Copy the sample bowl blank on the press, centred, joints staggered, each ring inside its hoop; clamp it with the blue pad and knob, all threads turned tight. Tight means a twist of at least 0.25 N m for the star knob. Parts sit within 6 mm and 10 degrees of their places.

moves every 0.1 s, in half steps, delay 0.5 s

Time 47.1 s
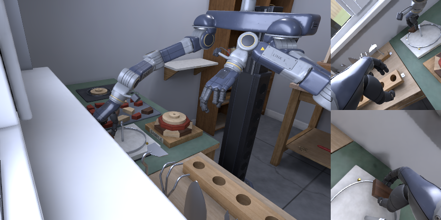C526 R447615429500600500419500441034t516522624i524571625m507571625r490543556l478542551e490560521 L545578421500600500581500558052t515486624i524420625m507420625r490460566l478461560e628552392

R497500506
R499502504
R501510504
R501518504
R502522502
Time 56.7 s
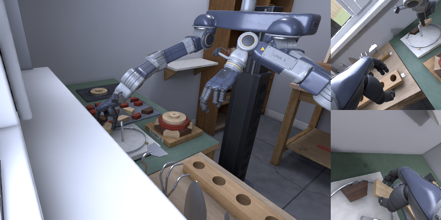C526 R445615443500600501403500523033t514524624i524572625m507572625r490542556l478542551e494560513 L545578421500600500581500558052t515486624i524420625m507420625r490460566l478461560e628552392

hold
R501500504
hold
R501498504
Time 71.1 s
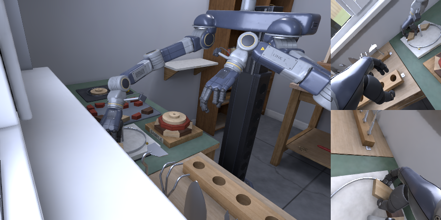C526 R457622423500600500484500401044t515517625i524577625m507576626r490541563l478539559e491559519 L545578421500600500581500558052t515486624i524420625m507420625r490460566l478461560e628552393

R504394511e480446513
R505402519500502500500t500497500i500503500m500503500e483456522
R509436534502518500500
R513472550500534500500
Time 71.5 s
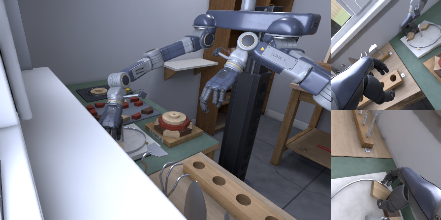C526 R457615422500600500484500401044t515517625i524577625m507576626r490541565l478539559e488554521 L545578421500600501581500558052t515486624i524420625m507420625r490460566l478461560e628552393

R518502569500546500500
R522518584500552498500
R525524593500556498500e491496575
R526526595500560498500e496498568
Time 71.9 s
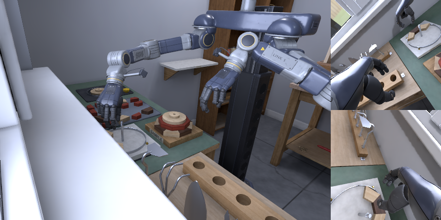C526 R458593425500600500481499402047t515516625i524578625m507578626r490540566l478539559e483545527 L545578421500600501581500558052t515486624i524420625m507420625r490460566l478461560e628552393

R528526595500560500500e500506555
R526528595500560500500e503514549
R526528595500558498500e505514537
R526528595502558498500
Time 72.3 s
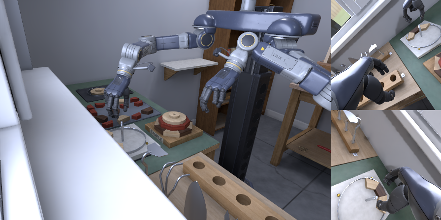C526 R462594441500600500448500414050t515514625i524579625m507579626r490540566l478539559e480543545 L545578421500600501581500558052t515486624i524420625m507420625r490460566l478461560e628552393

R526528597502560498500
R526528597502560498500
R526528595502560498500e510528526
R526530595502560498500e512528526
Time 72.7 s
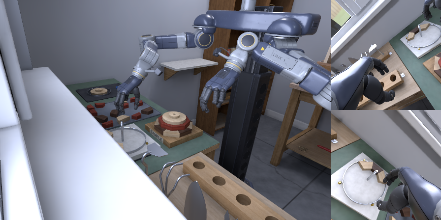C526 R467600461499600499416499446050t515514625i524579625m507579626r490540566l478539559e480545557 L545578421500600500581500558052t515486624i524420625m507420625r490460566l478461560e628552393

R524530597502560498500e516532529
R526530597502560498500
R526528595502558498500e523538534
R526528595502558498500e515510533
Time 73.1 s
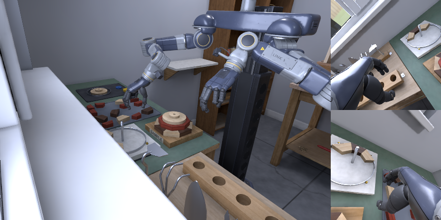C526 R472606482499600499401499487050t515514625i524579625m507579626r490540566l478539559e482551564 L545578421500600500581500558052t515486624i524420625m507420625r490460566l478461560e627552392

R525528589502558498500e504484529
R521524578502552498500e503480523
R514528555502534498500e502486514
R510528530502516498500e499492504
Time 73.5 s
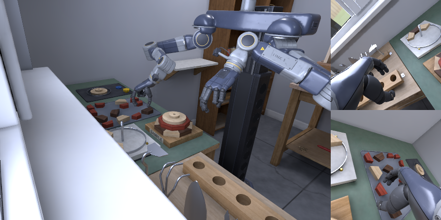C526 R477612503499600499405500531050t515514625i524579625m507579626r490540566l478539559e487559572 L545578421500600500581500558052t515486624i524420625m507420625r490460566l478461560e628552393

R504518513
hold
hold
hold
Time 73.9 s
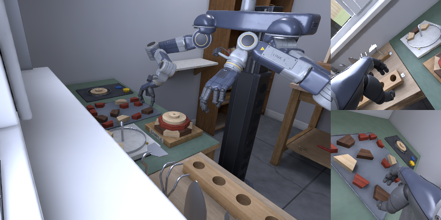C526 R482618521499600499424500565050t515514625i524579625m507579626r490540566l478539559e488556578 L545578421500600500581500558052t515486624i524420625m507420625r490460566l478461560e628552393

hold
hold
R502500498
hold
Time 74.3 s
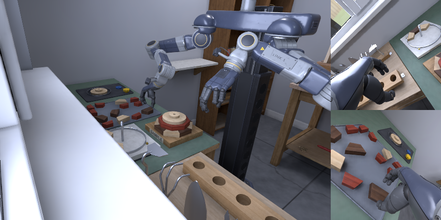C526 R482621523500600500427500568050t515514625i524579625m507579626r490540566l478539559e488556579 L545578421500600500581500558052t515486624i524420625m507420625r490460566l478461560e627552393

R502500500
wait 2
R502512500
R502526500
R504532501
R504528501
R502516500
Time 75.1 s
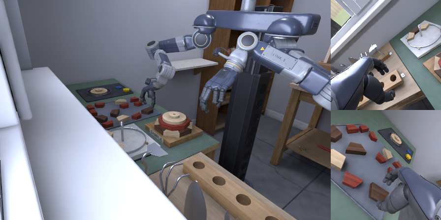C526 R483621523500600500427500568050t515514625i524579625m507579626r490540566l478539559e488556578 L545578421500600500581500558052t515486624i524420625m507420625r490460566l478461560e627552393

hold
hold
Rt500505500i500496500m500495500
R502500502t500513500i500488500m500487500
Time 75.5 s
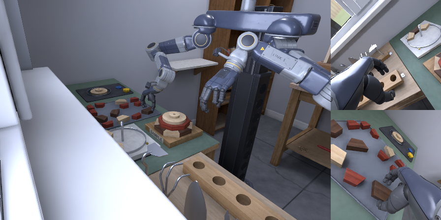C526 R483628523500600500427500568050t515514625i524579625m507579626r490540566l478539559e489559578 L545578421500600500581500558052t515486624i524420625m507420625r490460566l478461560e627552393

Ri500488500m500487500
R502500500t500501500i500498500m500499499
Rt501516496i499495499m499494497r500500499l501500499
Rt503534488i498488496m499486493r500500497l501500497
Rt505543481i498480493m499479491
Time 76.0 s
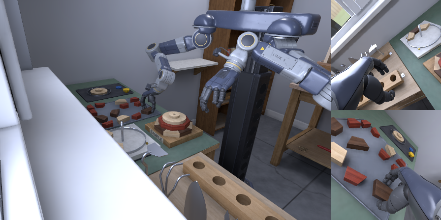C526 R483628523500600500427500568046t515517625i524577625m507577626r490540566l478539559e489559578 L545578421500600500581500558052t515486624i524420625m507420625r490460566l478461560e627552393

Rt504540482r500500497
Rt504541482i498476493m499476491r500500497l501500498
Rl501501498
Rr500500497l500501498
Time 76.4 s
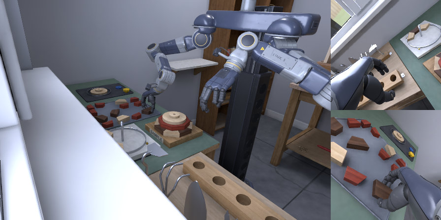C526 R483628523500600500427500568035t515522624i523572626m506572625r490540565l479539559e489560577 L545578421500600500581500558052t515486624i524420625m507420625r490460566l478461560e627552393

R502496502t504542482m499477491r500500497l500500498
R502480502i498478493l500500498
R500460500e494482501
R500436500t504541482m498478491r499501498l500501498e484456498
